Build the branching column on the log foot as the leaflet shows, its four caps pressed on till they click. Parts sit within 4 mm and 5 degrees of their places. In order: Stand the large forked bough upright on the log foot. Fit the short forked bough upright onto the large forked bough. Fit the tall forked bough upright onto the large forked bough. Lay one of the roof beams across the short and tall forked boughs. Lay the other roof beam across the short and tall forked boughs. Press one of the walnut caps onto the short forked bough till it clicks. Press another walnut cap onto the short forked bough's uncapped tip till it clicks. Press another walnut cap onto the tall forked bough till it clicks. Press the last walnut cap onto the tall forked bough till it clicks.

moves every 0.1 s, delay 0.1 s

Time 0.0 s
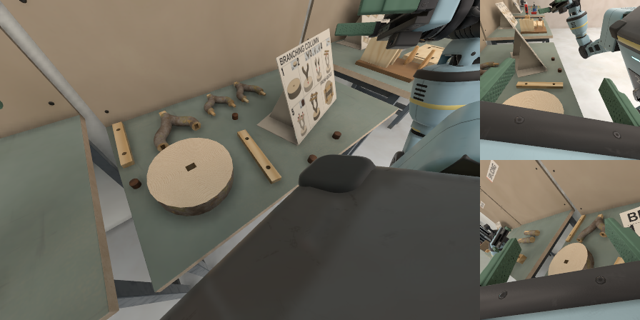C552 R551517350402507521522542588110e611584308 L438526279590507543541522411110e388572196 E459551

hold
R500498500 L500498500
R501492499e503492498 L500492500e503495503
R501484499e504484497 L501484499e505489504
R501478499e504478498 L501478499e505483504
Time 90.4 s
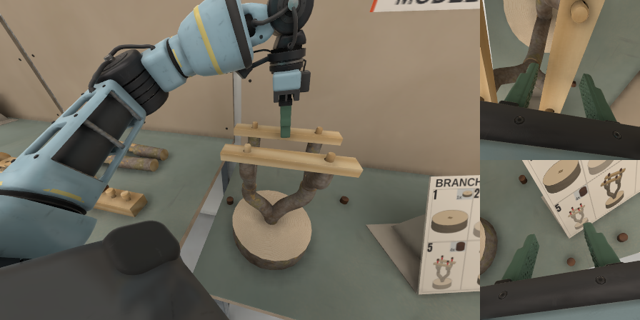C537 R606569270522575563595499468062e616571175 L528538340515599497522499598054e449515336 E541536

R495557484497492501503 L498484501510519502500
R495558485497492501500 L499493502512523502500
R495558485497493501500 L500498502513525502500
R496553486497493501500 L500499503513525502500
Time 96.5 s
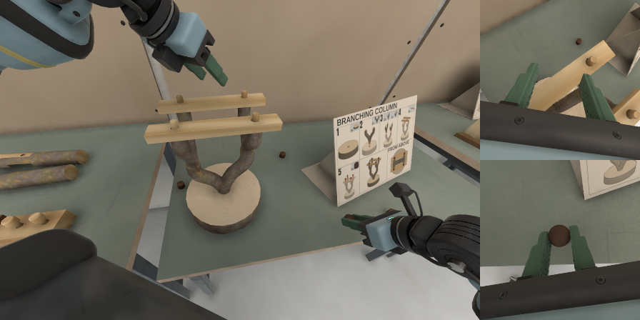C544 R573603303480580557594500534026e625582213 L486529346542573554579500439054e393519305 E519544

R465451503500490500500
R465450503500490500500
R465450504500490500500
R465451504500490500500
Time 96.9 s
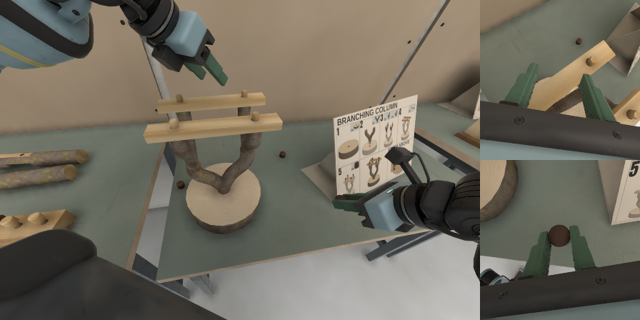C544 R557581304471580553588500548026e621575232 L486528346542573554579500439054e393519305 E519544

R465451503499490501500
R465451504499490501500
R464451505500490500500
R464452505501490500500
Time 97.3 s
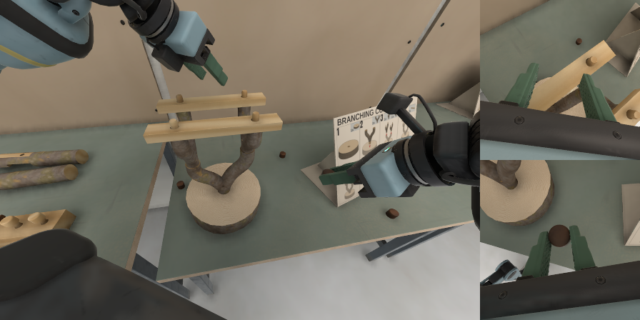C544 R542559306463580547579501561026e612562251 L486528346542573554579500439054e393519305 E519544

R463453507501490500500
R463454509500490500500
R461458513500490500500
R459462518501490501500
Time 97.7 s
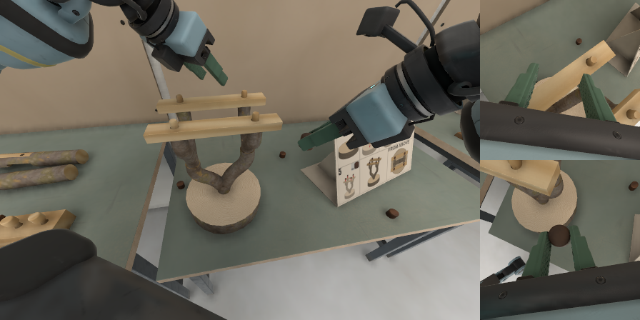C544 R526539309457580541569500572026e598547265 L486528346542573554579500439054e393519305 E519544

R461469521501491501500
R467478521500492500500
R479494515500495500500
R490507508501498501500
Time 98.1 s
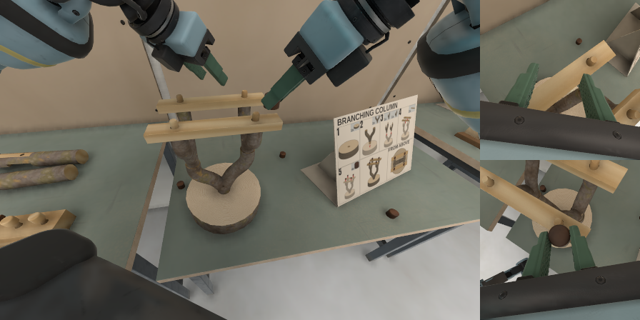C545 R510527318452580535559500581026e584537272 L486528346542573554579500439054e393519305 E519544

R497509503
R499505501
hold
hold
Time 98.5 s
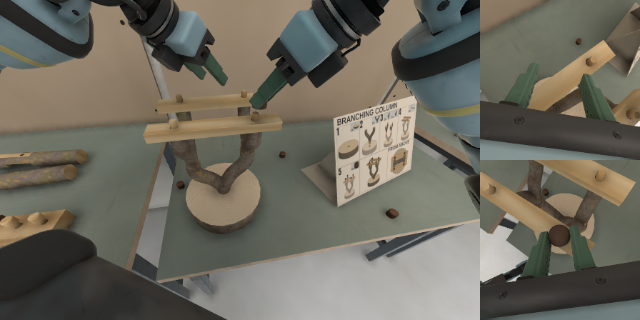C544 R508530319451580535558500581026e584539272 L486528346542573554579500439054e393519305 E519544

hold
hold
R500502501500499499500
R498503501
R497504501
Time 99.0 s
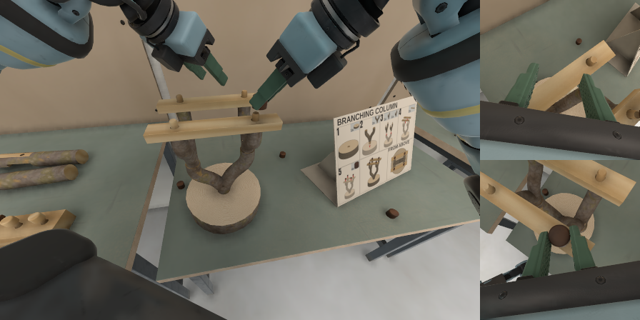C544 R508531320451580535557500582026e584539272 L486528346542573554579500439054e393519305 E519544

R498505501500499499500
R498505500
R499505500
R499505500
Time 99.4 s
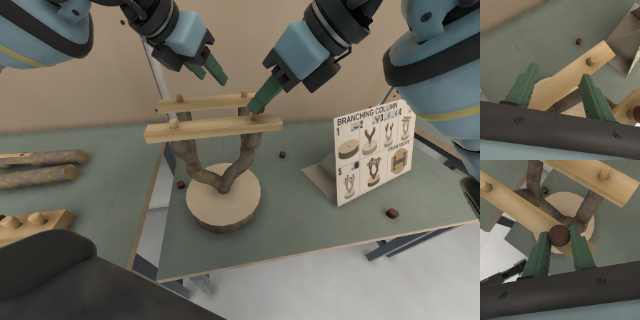C545 R507533320451580534557499582026e584540272 L486528346542573554579500439054e393519305 E519544

R500505500
R500505500
R500506500
R500505500
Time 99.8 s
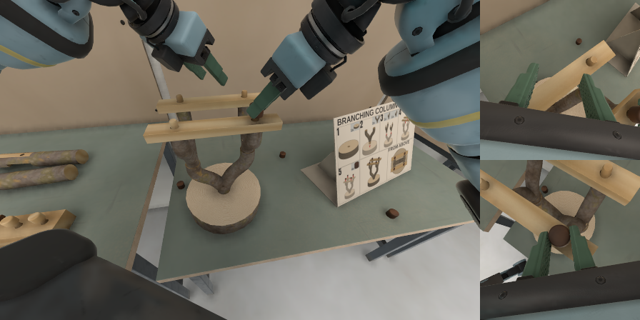C544 R507535320451580534557499582026e584542272 L486528346542573554579500439054e393519305 E519544

R500504500
R500504500
R501504500
R501505500
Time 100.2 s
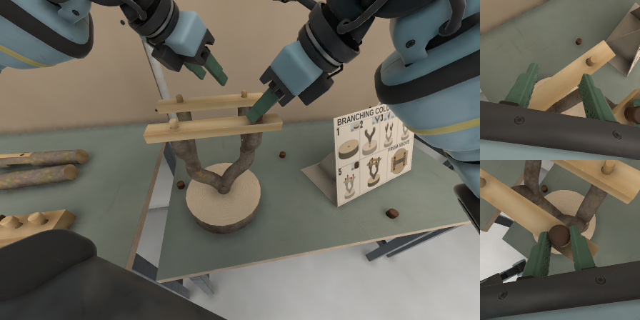C544 R507536320451580534557499582026e585543272 L486528346542573554579500439054e393519305 E519544

R500506501
R500507501
R500508502
R499509502
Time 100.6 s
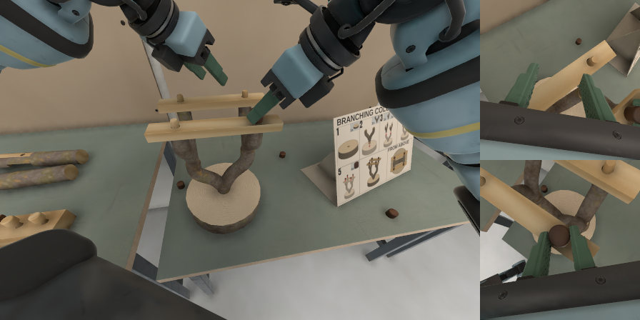C544 R507537320451580535557499582026e585544272 L486528346542573554579500439054e393519306 E519544

R499510502
R499500502499500500500
R499500502499500499500
hold
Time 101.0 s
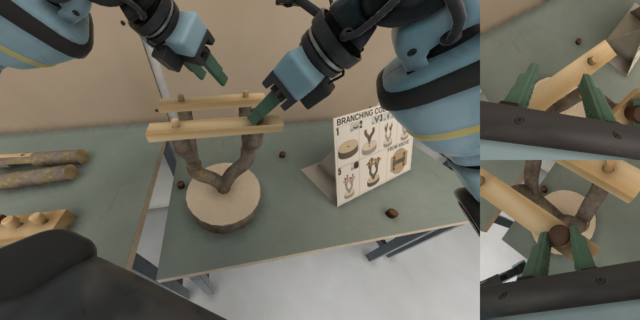C544 R507537320450580534557500582026e585544272 L486528346542573554579500439054e393519305 E519544

hold
hold
hold
R499501501499500499518 L488500505500497500500
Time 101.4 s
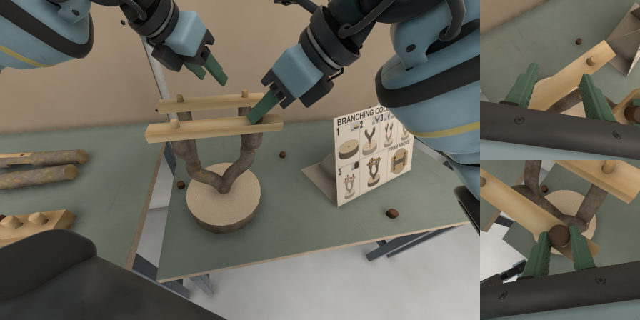C544 R507537320451580534557499583026e585544272 L486528346542573554579500439054e393519305 E519544

R500499500 L475500509500494500500
R503487498 L467500512500492500500
R510476499501501500504 L465500513500491500500
R520479513502506501500 L469500511499491501500
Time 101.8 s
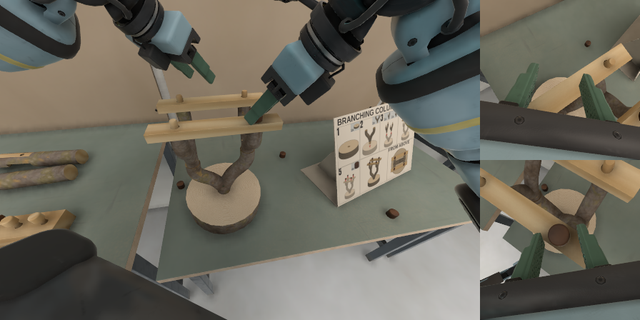C545 R508533319451581534557500582048e585540272 L475528351537573558585500447054e386522302 E519544

R529492530502511501503 L476500509499493501500
R532507541502514501500 L487500506
R531520543503515501503 L496501502500499500500
R527531539503516501500
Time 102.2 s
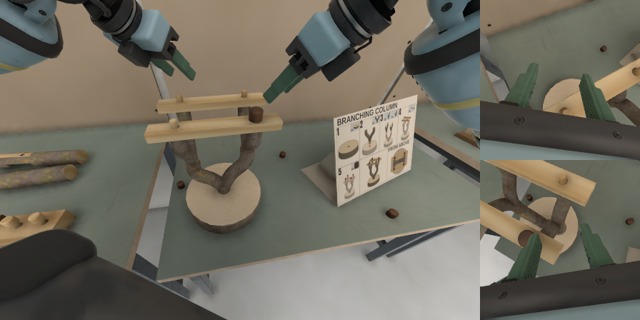C545 R521532333457579544570498572054e589540270 L467528354531573560589500454054e384523300 E519544

R524539535503515502503
R520544532503515502500 L500500500
R517547528503515501504
R514549526504514501500
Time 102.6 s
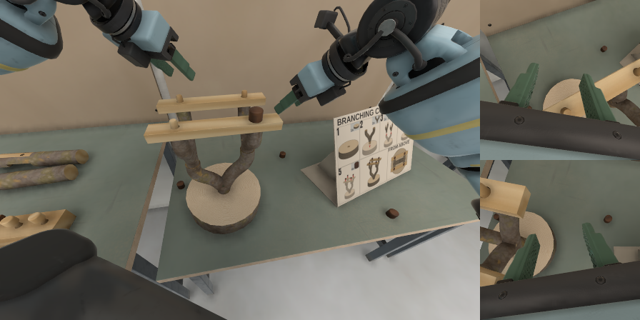C545 R530549348466576556584498554061e592551268 L467528354531573560589500454054e384523300 E519544

R512550525504514501503
R512550524503514501500
R511550523503514501500
R511550523503514501500
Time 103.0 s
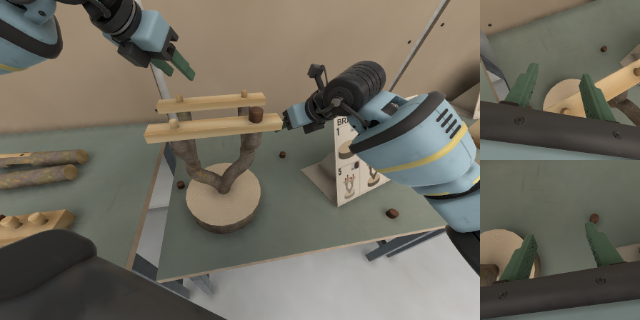C544 R536571359478573565594497534064e591563266 L467528354531573560589500454054e384523300 E519544

R511550523503513501500
R513550523503513501500
R515548523503513501503
R516542521502512501500
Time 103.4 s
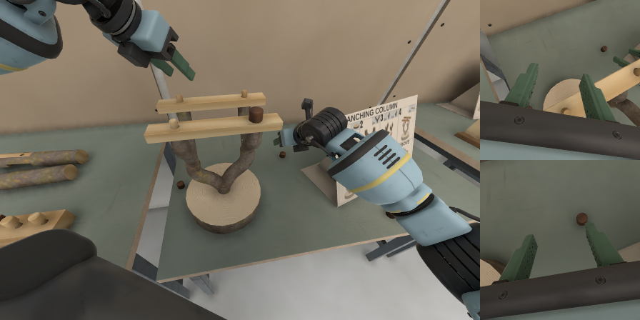C544 R542593369491570571599498515064e585572266 L467528354531573560589500454054e384523300 E519544

R516536518502510501500
R514528515502508501500
R511520511502506501500
R506510506501503500500
